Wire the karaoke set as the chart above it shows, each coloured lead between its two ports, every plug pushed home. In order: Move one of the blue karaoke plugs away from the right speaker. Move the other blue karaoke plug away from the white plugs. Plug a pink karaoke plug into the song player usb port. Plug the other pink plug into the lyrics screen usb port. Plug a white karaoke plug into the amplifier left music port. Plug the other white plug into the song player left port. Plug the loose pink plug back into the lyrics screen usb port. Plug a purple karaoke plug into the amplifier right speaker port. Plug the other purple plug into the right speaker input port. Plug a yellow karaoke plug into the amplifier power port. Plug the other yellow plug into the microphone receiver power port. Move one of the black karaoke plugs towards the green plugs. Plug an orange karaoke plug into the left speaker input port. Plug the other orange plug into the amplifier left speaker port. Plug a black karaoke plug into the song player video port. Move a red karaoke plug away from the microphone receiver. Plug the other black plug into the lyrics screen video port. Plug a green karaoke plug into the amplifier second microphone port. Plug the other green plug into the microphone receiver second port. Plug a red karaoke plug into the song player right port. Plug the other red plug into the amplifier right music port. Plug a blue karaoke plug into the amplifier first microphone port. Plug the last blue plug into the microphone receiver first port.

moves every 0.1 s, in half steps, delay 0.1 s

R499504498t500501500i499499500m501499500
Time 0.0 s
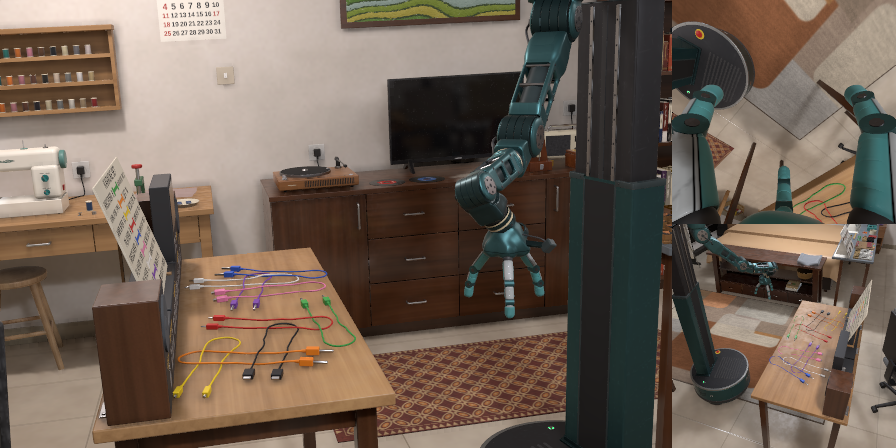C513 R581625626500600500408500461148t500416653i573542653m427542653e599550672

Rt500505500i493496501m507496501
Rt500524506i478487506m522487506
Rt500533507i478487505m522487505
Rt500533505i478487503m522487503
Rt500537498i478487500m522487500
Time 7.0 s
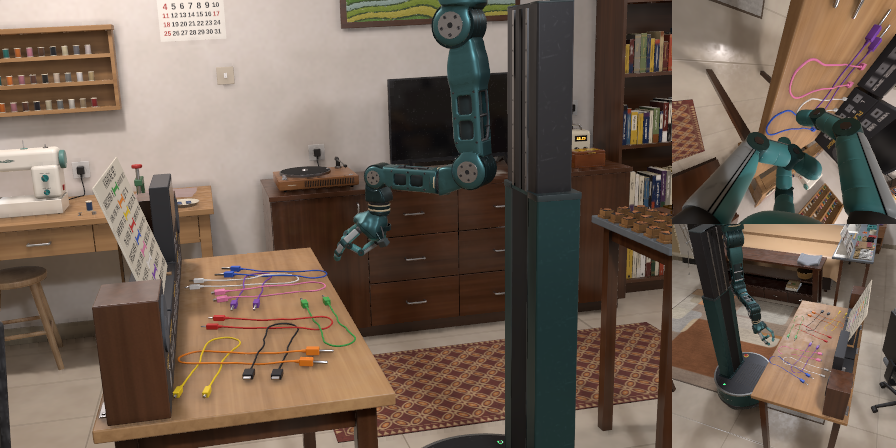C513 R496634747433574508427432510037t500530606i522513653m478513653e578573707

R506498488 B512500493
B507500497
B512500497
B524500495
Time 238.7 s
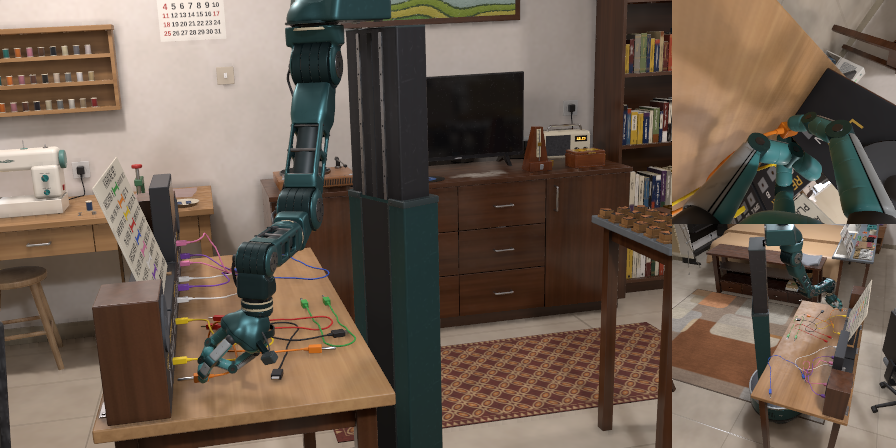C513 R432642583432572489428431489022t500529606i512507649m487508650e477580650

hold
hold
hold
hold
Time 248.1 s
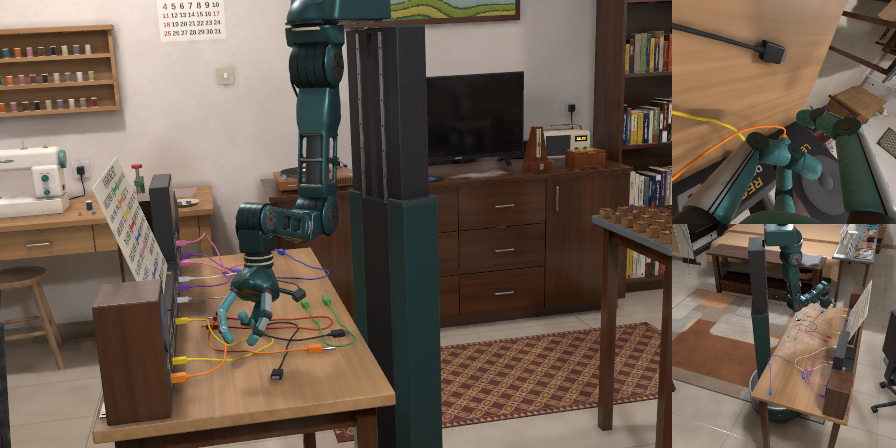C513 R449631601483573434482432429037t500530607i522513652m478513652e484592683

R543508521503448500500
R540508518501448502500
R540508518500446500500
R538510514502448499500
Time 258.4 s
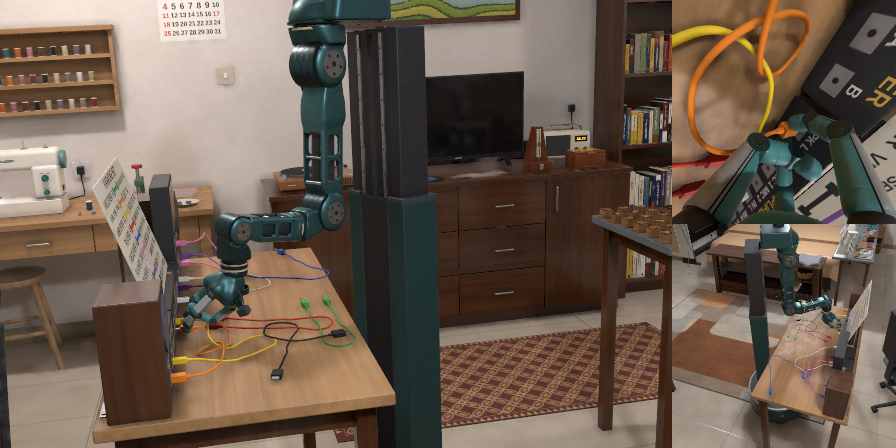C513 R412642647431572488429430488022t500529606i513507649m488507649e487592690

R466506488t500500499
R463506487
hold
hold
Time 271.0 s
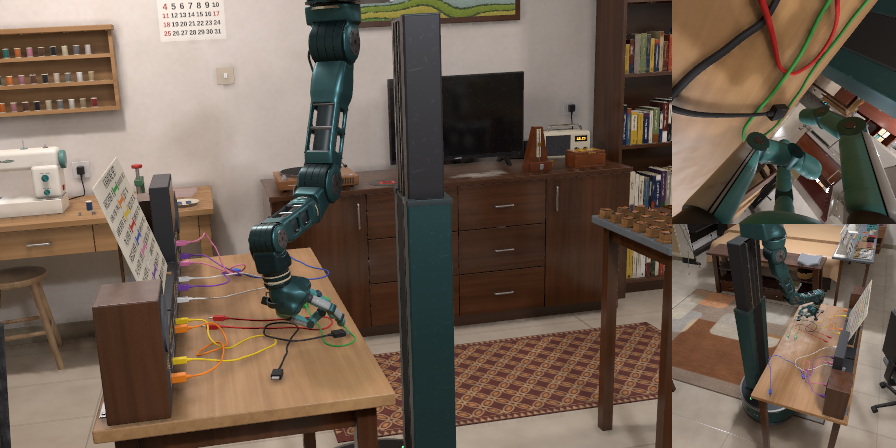C513 R490642645571566525562425522042t500530607i525515652m475515652e487574687

R500526497
R500514493500498500500
hold
R500508493
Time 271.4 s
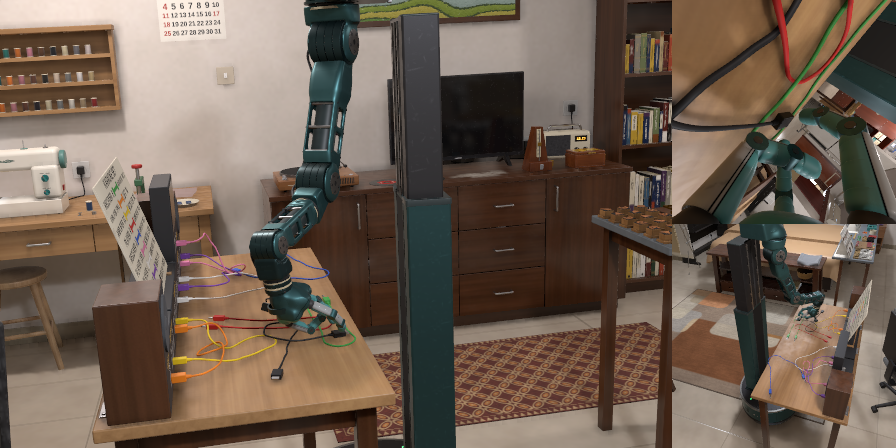C513 R490645645570566527561425524042t500530607i525515652m475515652e486573685

hold
R501516494
R501524492
R501528492
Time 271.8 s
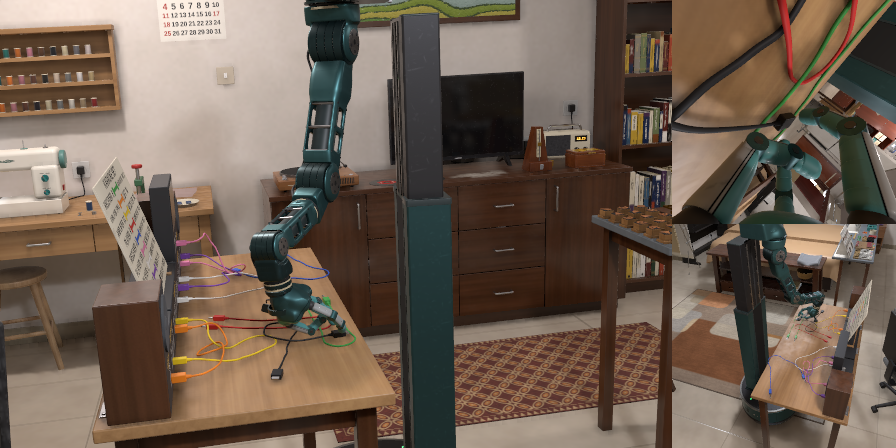C513 R490646645570566527561425524042t500530607i525515652m475515652e486573685

R498526491
R498520494
R498512494
hold
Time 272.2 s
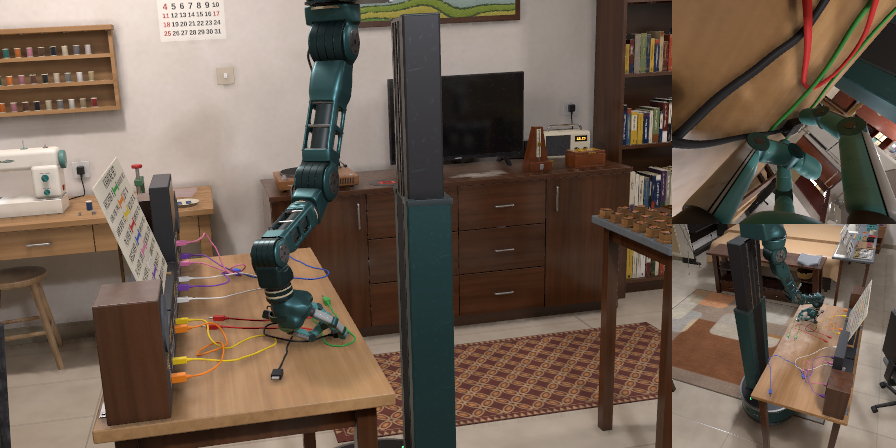C513 R490649645570566527561425524042t500530607i525515652m475515652e485572683

hold
Ri491495502m509495502
Ri481489491m519489491
R498508494502500499500i481489491m519489491
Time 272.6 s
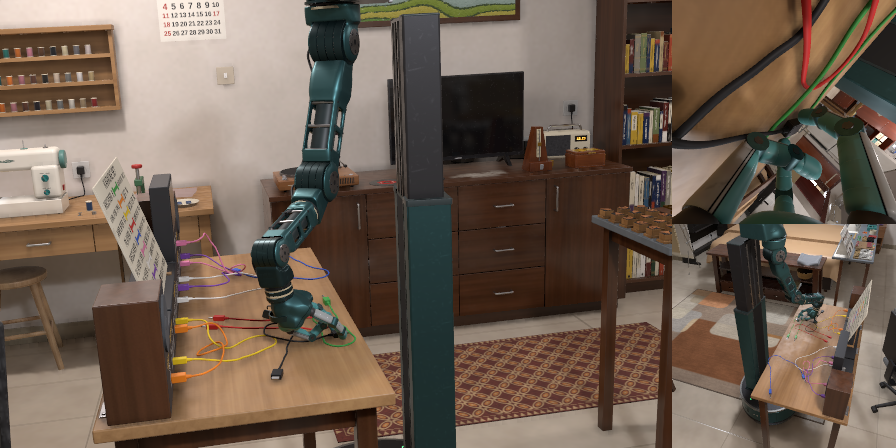C513 R490649645570566527561425524037t500530606i522513653m478513653e485573683

R498510494i481489489m519489489
Ri482490489m518490489
hold
Ri482490489
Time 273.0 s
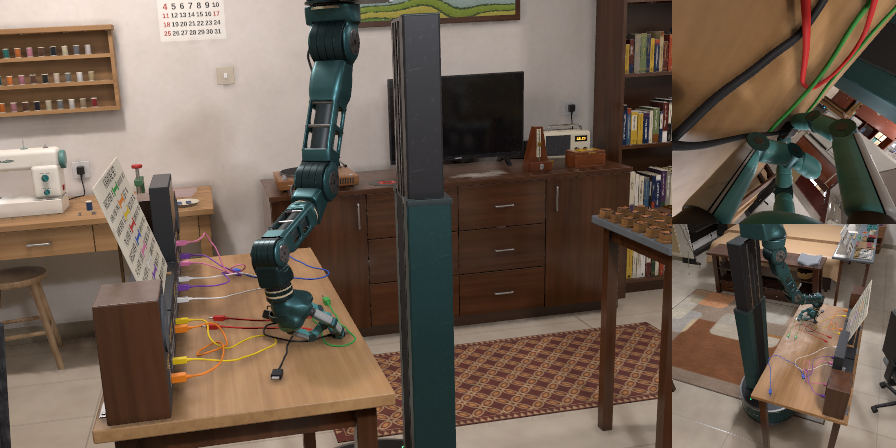C513 R490649645570566528561424524027t500530607i516509650m484509650e485572683

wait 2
R498484494
R496458495501502502500
R488446497501516504500
R476448498498532507500
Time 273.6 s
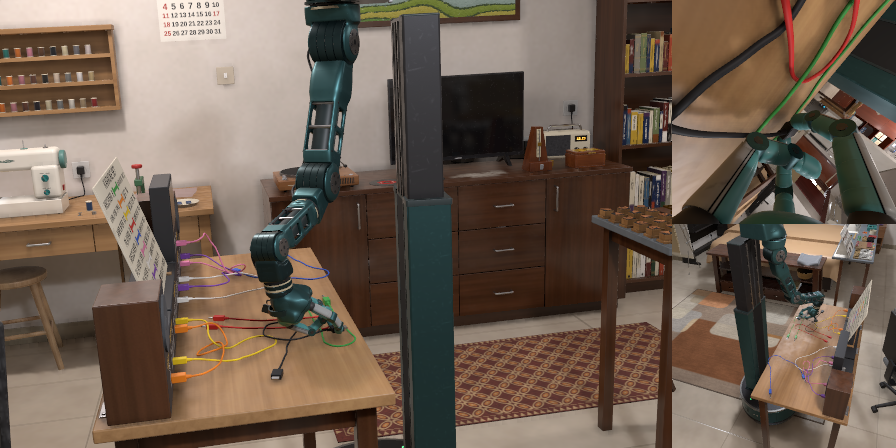C513 R490644645570566527562425524027t500529607i516509650m484509650e486574685

R468456496497544510500
R464464499498550511500
R464472499501552512500
R466480500502552509500
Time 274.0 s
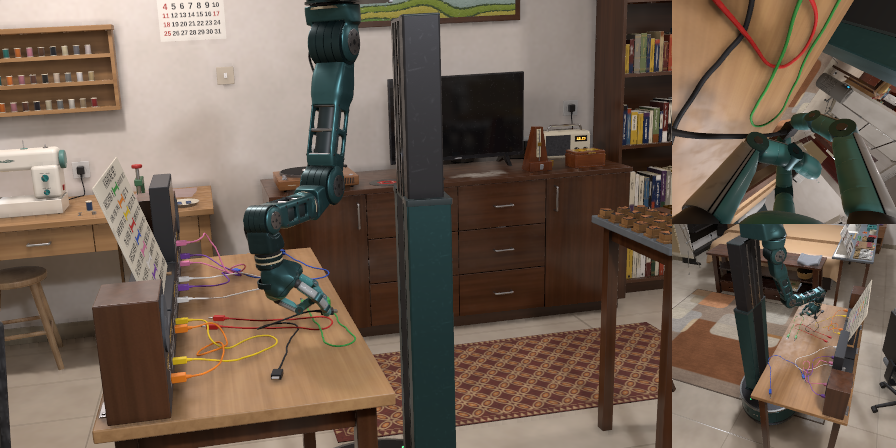C513 R484634645570572505571430506027t500530607i516509650m484509650e489577694

R467488502503552508500
R468492506503552508500
R468496506502552506500
R473498507504552505500
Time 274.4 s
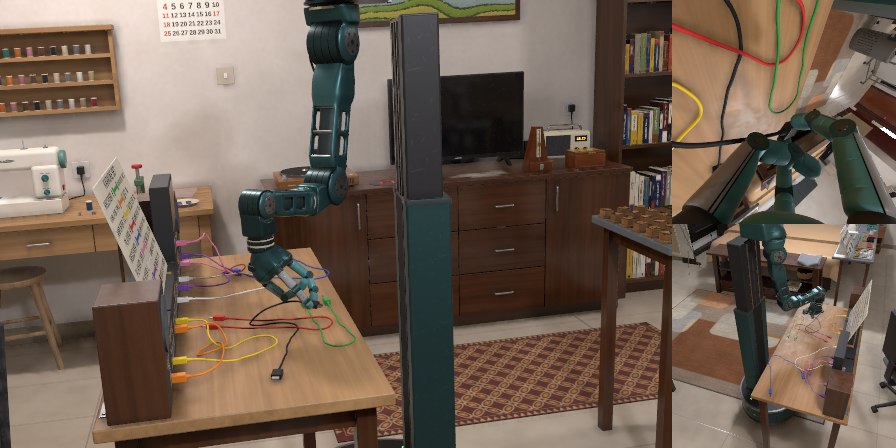C513 R476630645562576481572435477027t500529607i516509650m484509650e491578701

R473500507504552505500
R472500506504554505500
R470500507505554504500
R470500507505552504500
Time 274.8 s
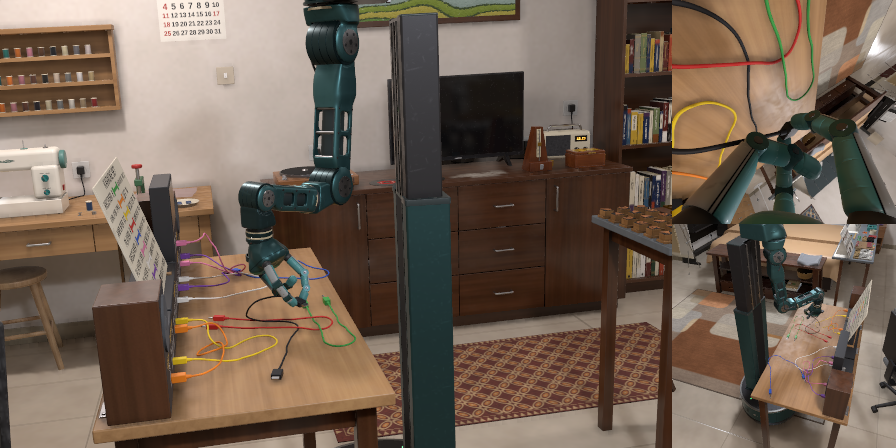C513 R470629647548579460560438450027t500530607i516509650m484509650e494579707

R472500509505552504500
R471500511505552504500
R471500514504552502500
R470500517503554500500
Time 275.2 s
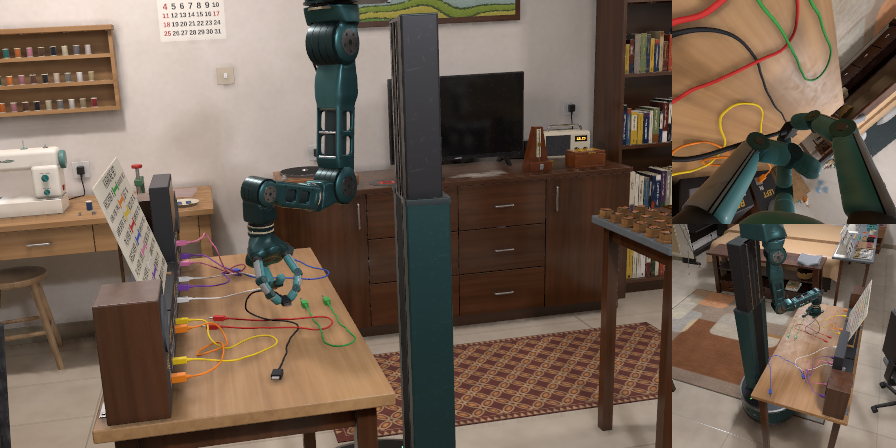C513 R463628650528581449538442428027t500530607i516509650m484509650e496580711

R469502522503552500500
R467504526503552500500
R469504528500552500500
R470504530500554500500
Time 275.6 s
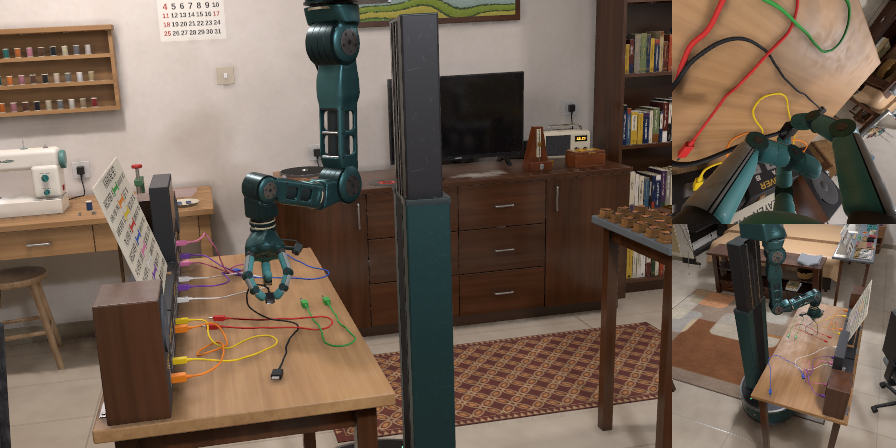C513 R455628655506582443508443418027t500530607i516509650m484509650e499580714

R470504530500554500500
R470504530501554502500
R469504528501552502500
R470504530500552500500
